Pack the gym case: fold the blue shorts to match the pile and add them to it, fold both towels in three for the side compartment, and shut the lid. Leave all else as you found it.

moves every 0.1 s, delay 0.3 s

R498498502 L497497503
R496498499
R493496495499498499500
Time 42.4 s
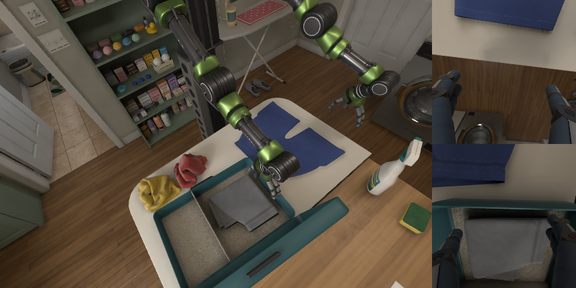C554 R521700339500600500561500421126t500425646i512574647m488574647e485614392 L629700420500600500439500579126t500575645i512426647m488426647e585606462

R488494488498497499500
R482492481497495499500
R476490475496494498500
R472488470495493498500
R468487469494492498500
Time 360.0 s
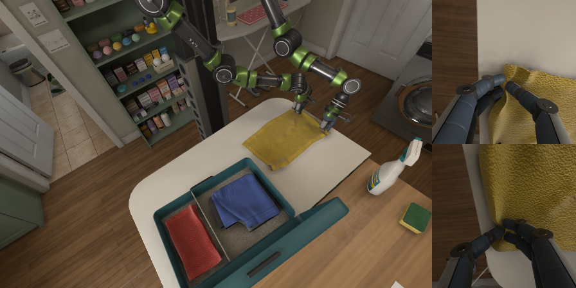C554 R588721453502600497418500442000t500492645i512506646m488505646e490638449 L612721418500600500419500442000t500510646i512493647m488494647e565638484

Lt500466478
R497500500 L498500501
R496497499 L497497500501500499500
R494493498501499499500 L495493499
R492488497502499498500 L493488497502500498500
R489484495502500497500 L490484495502500497500
R487482493502500496500 L488482493503500496500
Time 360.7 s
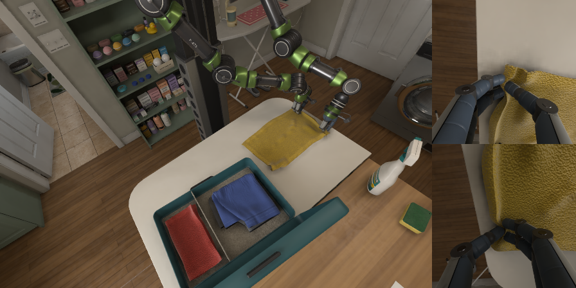C554 R587720453503600498419501442000t500492645i512506646m488505646e488639449 L611720418501600501419501442000t500510645i512493647m488495647e564638484

R485483492503500496500 L485483492503500496500
R483484491503500496500 L483485491503500496500
R481486489503500496500 L482486489503500496500
R480487488503500496500 L481487488503500496500
R480488488503500496500 L480487488503500496500
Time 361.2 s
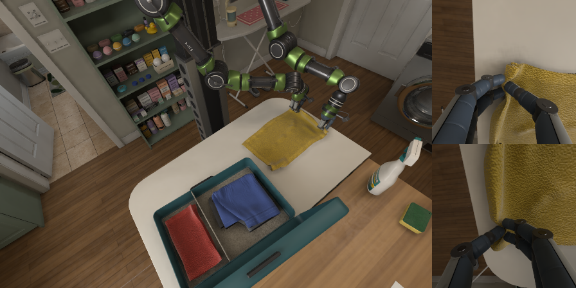C554 R582713450508600501419507442000t500492645i512506646m488505646e478645448 L607713415506600505419507442000t500509645i512493647m488495647e559641485

R480488488503500497500 L480487488502500496500
R480487488503500497500 L480486489502500496500
R480485488503500496500 L480485489503500497500
R480485489502500496500 L480485489503500497500
R480486489502500496500 L480485489503500497500
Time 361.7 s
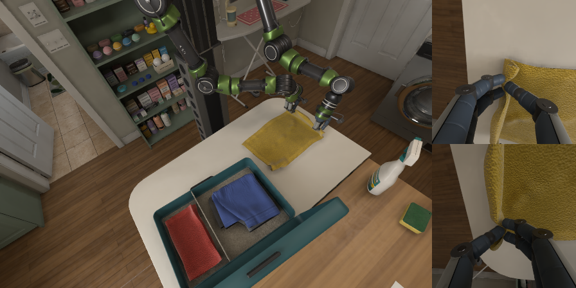C554 R574708445514599506420514442000t500492645i512506646m488505646e467649447 L599708410512599508419515442000t500509645i512493647m488495647e553643484

R480488489503500497500 L480488489503500496500
R480491488503500496500 L480490489503500496500
R479495489503500496500 L480495488503500496500
R479500489503500495500 L480499488503500495500
R480504489504500495500 L479504488503500495500
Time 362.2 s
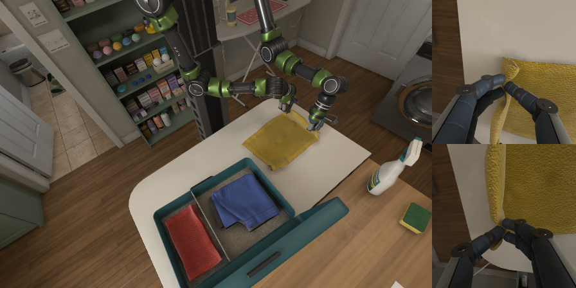C554 R565702440520598510421522443000t500492645i512506646m488505646e457652447 L590702406517598513420522443000t500509645i512493647m488495647e549643482

R479508488504500495500 L479508489504500494500
R479511488504500495500 L480510489504500494500
R479513488504500495500 L480512489504500495500
R480513489504500495500 L480512489503500495500
R481513489503500495500 L480512489503500495500
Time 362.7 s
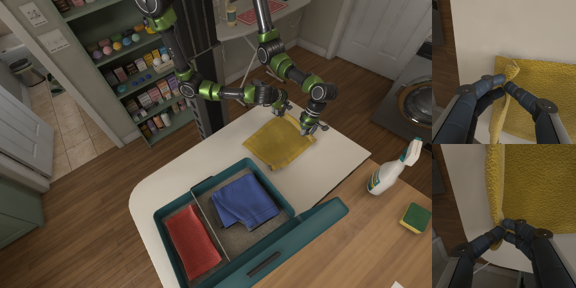C554 R556704434528595516423532445000t500492645i512506646m488505646e447653448 L581705400526595519423532445000t500509645i512493647m488495647e545643479

R481513490503500496500 L481512489503500496500
R481513489502500496500 L481512489502500497500
R481513489502500497500 L481513489502500497500
R482513489502500497500 L482513489502500497500
R483513490502500497500t500531479 L483513490502500497500
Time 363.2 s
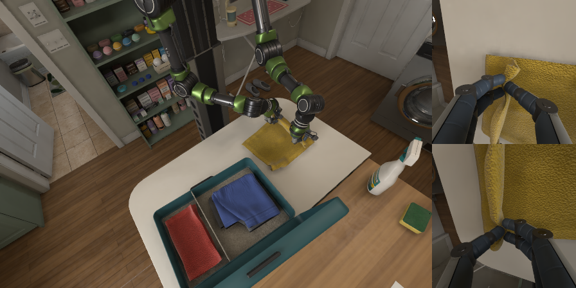C554 R547710430534592520426540446000t500493645i512506646m488505646e441653451 L573710395532592523425539447000t500509645i512493647m488495647e542641474

R485513492502500497500 L485512491502500497500
R488511493502500498500 L487510493501500497500
R491508495 L490508495501500498500
R494505497501500499500 L494505497
hold
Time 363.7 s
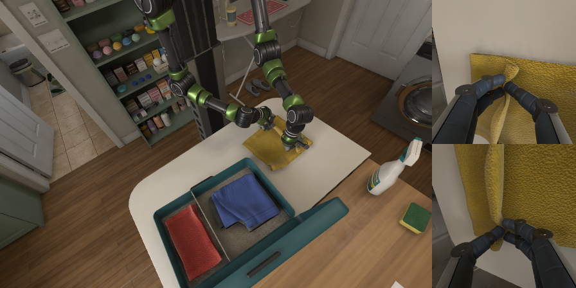C554 R541716425538589523427545448000t500492645i512506646m488505646e438653452 L566716391536589526427545448000t500509645i512493647m488495647e539637468

L499500501
hold
hold
R499499501
hold
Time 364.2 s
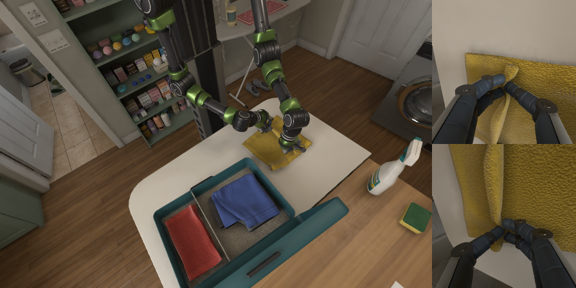C554 R540717425539589524428545448000t500492645i512506646m488505646e438653452 L565717390536589527427545448000t500509645i512493647m488495647e539636466

hold
hold
L500500501
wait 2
L500499501
hold
Ri500475486m500477487 Lt500468479i500527484m500526485
R500499501t500521487i500484491m500486492 Lt500477486i500518489m500516490
Rt500501497i500503498m500504499 L499498501t500498496i500499496m500497497
R499498501t500485501i500516501m500516501 Lt500513500i500486499m500484499
Rt500482501i500518501m500518501 L499498500t500517501i500483500m500482500
R499498500t500482502i500518501m500518501 L499498500t500518502i500483501m500483501
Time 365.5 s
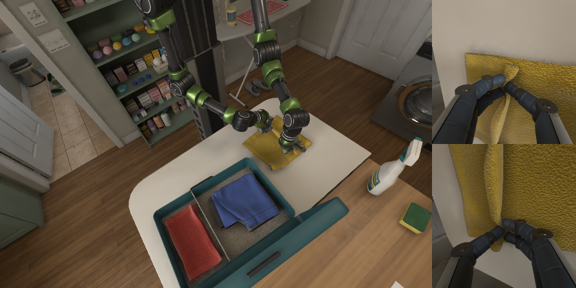C554 R540717425539589524428545448000t500492644i512507645m488507645e438653452 L565717390536589527427545448000t500509644i512492646m488492646e539636466

R499498500t500492501i500508501m500508501 L499497500t500508501i500492501m500492501
Rt500499500i500502500m500502500 Lt500502500i500498500m500498500
R499498501 L499498501m500501500
Lt500499500i500501500
Rm500499500 Lt500499500
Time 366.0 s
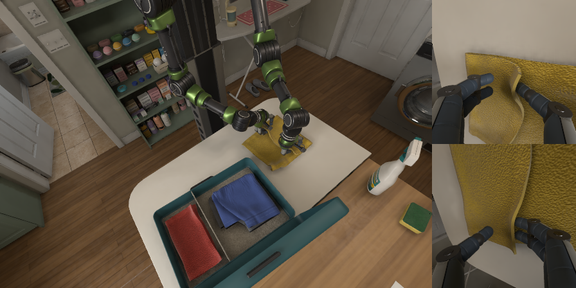C554 R539716424539589524428545448033t500475646i512524647m488524647e438653453 L565716390536589527427545448033t500526645i512476646m488476646e539636466

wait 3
R498500499499500501500 L498499500
R496501498498500502500 L496500499499500501500
R493501496497500503500 L493500496497500503500
R491502495496500505500 L491500495496500505500
R489501493495500506500 L489499493495500506500
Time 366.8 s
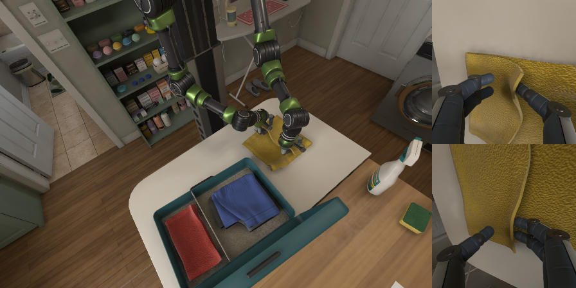C554 R539716424538590523427544448031t500476645i512524647m488523646e438653453 L564716390536589526427545448031t500524645i512477646m488477646e538636466

R488499492494500508500 L488498493494500507500
R487497491494500508500 L488497492494500508500
R488495491494500508500 L488496492493500509500
R488495492494500508500 L488494492494500508500
R488494492495500507500 L488493492494500507500
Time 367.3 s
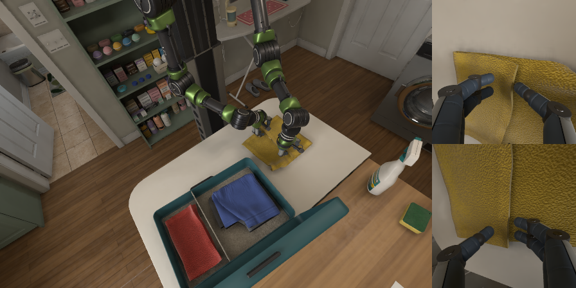C554 R534716421529594516423533445031t500476645i512524647m488523646e437653453 L559716386528594520424534445031t500524645i512477646m488477646e539637467

R488493491495499506500 L488493493495500506500
R488492490496499505500 L488492493496500505500
R490491490496498505500 L488492493497500505500
R490491490496499505500 L488491493497500505500
R491490489496499505500 L488490493497500505500
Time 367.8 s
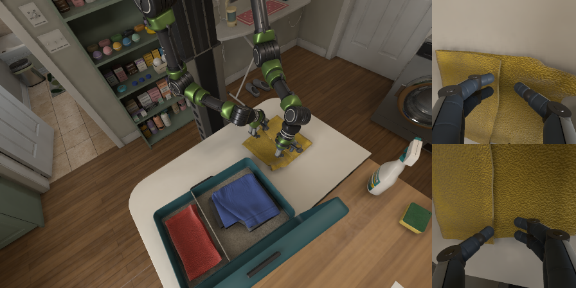C554 R528714416519598509421521442031t500476645i512524647m488523646e436653454 L554714382517598512421521443031t500524645i512477646m488477646e539638468

R491489489497499504500 L488489494496500504500
R492489489497499504500 L489489495497500504500
R493490491497499504500 L490490497497500503500
R495492493 L493491497498500503500
R497494495498499502500 L495494498498500502500
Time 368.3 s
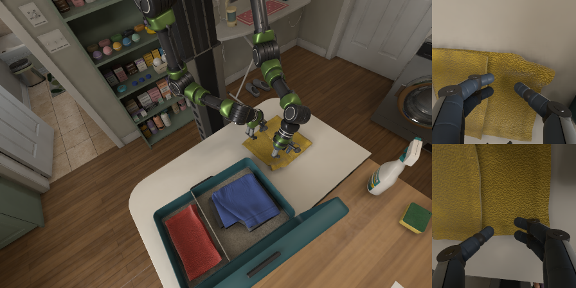C554 R524709410512599504421512440031t500476645i512524647m488523646e437653453 L548709379510599507419512442031t500524645i512477646m488477646e538638469

R498496497 L497496499
hold
hold
hold
R497500500i500499500 L497500501500500501500
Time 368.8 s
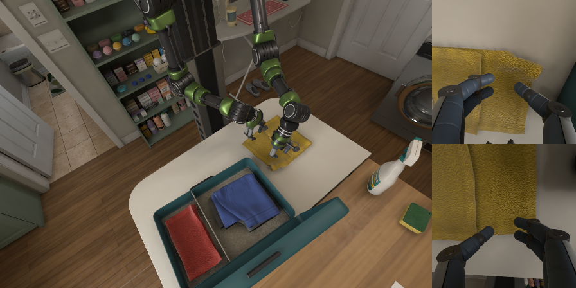C554 R522707408509600502421509439031t500476645i512524647m488523646e438653453 L546707378508600505419509442031t500524645i512477646m488477646e538639469

R494501498499500501500t500504499i500497499m500497499 L494500500t500497499i500503499m500502499
R489502495t500500501i500499500m500501500 L488502499500500502500t500499500i500501500m500501500
R486503493498500501500t500504499i500497499m500497499 L485503498500500503500t500496499i500503499m500503499
R483506492497499501500t500499501i500500501m500500501 L482506499501500504500t500491498i500506499m500507499
R483508492497499502500 L481508499501500505500t500501501i500499501m500499501
R485510492497499502500 L481510499501500505500t500503501i500498501m500498501
R487511493497499502500 L484511499500500505500i500497501m500497501
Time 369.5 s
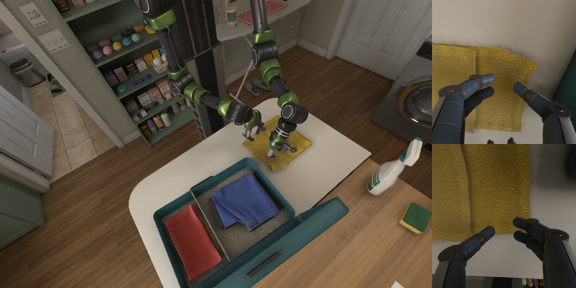C554 R519708406508600501421507439027t500478645i512522646m488522646e436653454 L542708377505600505419507442026t500522645i512479646m488479646e537638468

R489513494497499502500 L487512500500500504500
R492514496497499502500 L489513501499500503500
R494515498 L491515502499500502500
R496515499498499501500 L493515503499500502500
R497513499 L496513503
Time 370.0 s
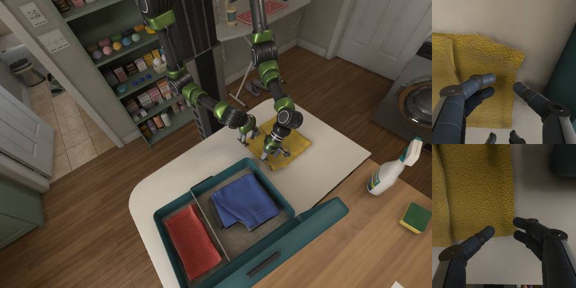C554 R512713403506600497422502437028t500477646i512522647m488522647e435653455 L534713376498600507419502442028t500523645i512478647m488478646e536637466

R499510500499499501500 L498509502
L499505501
R500502501
hold
hold
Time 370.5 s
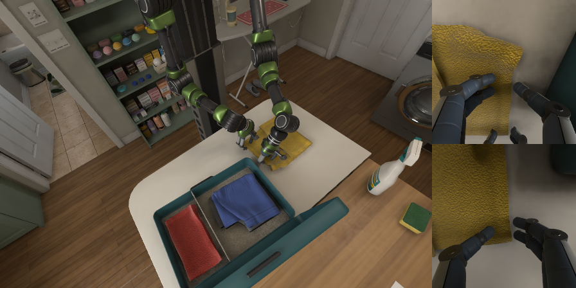C554 R511719402504600495423500436028t500477646i512522647m488522647e435653455 L532719377496600506419500442028t500523645i512478647m488478646e536636465

hold
L500500502
R500500501
R500501501 L500501502
R500502501 L500501501
R500502501 L499502501
R500502501
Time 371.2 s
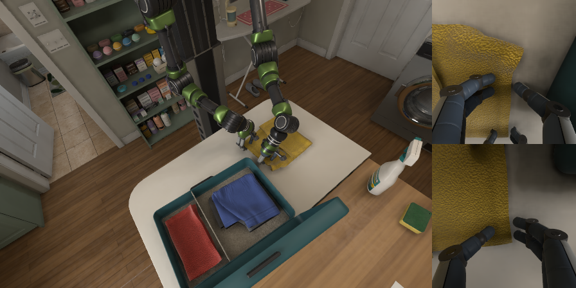C554 R511720402504600495423499436028t500477646i512522647m488522647e436653455 L532720377496600506418500442028t500523645i512478647m488478646e536636465

R500502501
hold
hold
Rt500499500 L500500501
hold
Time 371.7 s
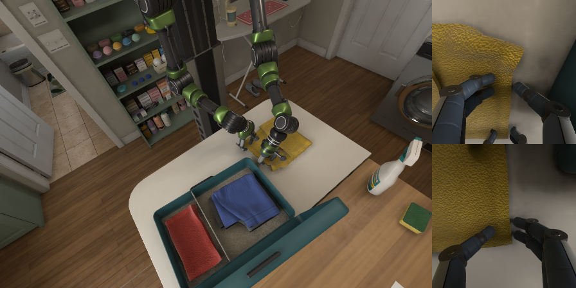C554 R511721402504600495423500436028t500477645i512522647m488522647e436653455 L532721377496600506419500442028t500523645i512478646m488478646e536636464

hold
R500501501t500505500i500494500m500494500 L501500502t500496500i500505500m500505500
R501501502 L502500503
R502501503i500493499 L503500503t500495500
R503501503t500505500i500493499m500494499 L503500503t500495500i500504500m500505500
R503501503t500505500i500494499m500494499 L503500503i500504500m500505500
R503501503i500495500m500494500 L503500504t500496500i500504500
R503501503t500504500i500495500m500495500 L503501504t500495500i500504500m500505500
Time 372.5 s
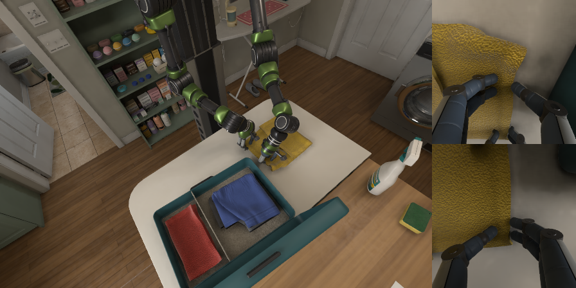C554 R512721402504600495423500436015t500483645i512514647m488515647e436653455 L533721378496600506418500442017t500517645i512484646m488484646e536636465

R503501503t500504500i500495500m500495500 L503501504i500504500m500505500
R503501503t500504501i500495500m500495500 L503501503t500495500i500503501m500505500
Rt500504501i500495500m500495500 Lt500495500i500503501m500505500
Rt500504501i500495500m500494500 Li500503501m500505500
Rt500505500i500494499m500493499 Lt500495500i500504500m500505500
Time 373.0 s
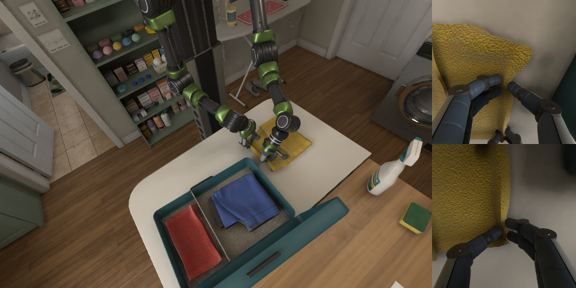C554 R513721403504600495423500436003t500489645i512508647m488510647e436653455 L534721379496600506419500442004t500511645i512490646m488490647e536637466

Rt500500499i500493499m500492499 L500502501t500495500i500505500m500506499
Rt500503499i500496498m500495498 Li500505500m500507499
Rt500515493i500487494m500485493 Lt500499500i500506500m500508499
Rt500528485i500478488m500477487 Lt500486493i500510495m500513494
Rt500535477i500472483m500471482 L499502502t500473484i500520489m500522488
Lt500464475i500527484m500529482
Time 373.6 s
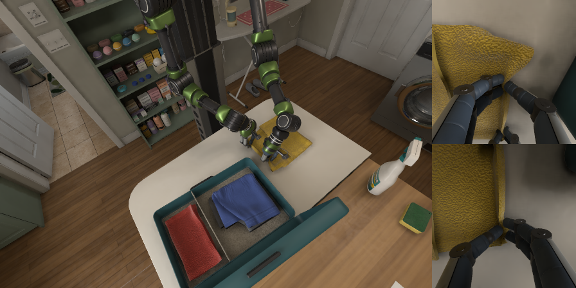C554 R513721403504600495423500436000t500490646i512506648m488507648e436653454 L535720379496600506419500442000t500509647i512492647m488493648e536637466

Rt500531478m500472483 Li500526485
Rt500531479 Lt500466477
L500501501
R500500502 L501499501
R500497503499501500500 L501496502499500501500
R502492504499502501500 L503492503499500502500
R504488506499502501500 L504487504498500502500
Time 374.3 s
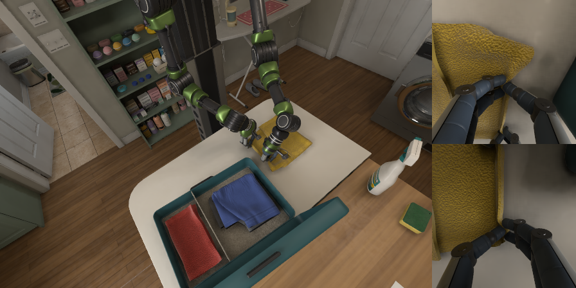C554 R514721403504600494423499436000t500493644i512505647m488506647e436653454 L534721379496600506419500442000t500507645i512495646m488495647e536637466

R506484508498503502500 L506484505497500503500t500468478
R507483510498502502500 L507484507497500503500
R510484512498502503500 L509485508497500504500
R512485513498501503500 L511486510497500504500
R514487514498500503500 L512488511497500504500
